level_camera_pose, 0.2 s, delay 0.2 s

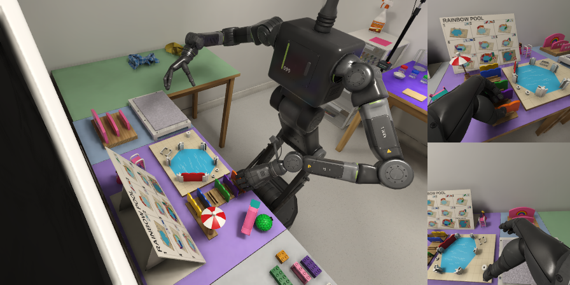R -103 620 995, 22 76 -61, -94 0 -34, 96, tips 15 -12 123, 21 106 124, 4 106 125, -13 107 122, -28 104 102. L 176 805 635, -38 83 42, 82 8 57, 17, tips 15 -31 124, 21 -62 125, 4 -63 125, -12 -63 121, -27 -66 109. Base. Camera 884, 5 70 71, 100 -8 0
R474655499522576439406500466096t500500500i500500500m500500500r500500500l500500500 L544701409462583542582508557017t500500500i500500500m500500500r500500500l500500500 B500500500

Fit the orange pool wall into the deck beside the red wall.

L541708413462583542582509557017
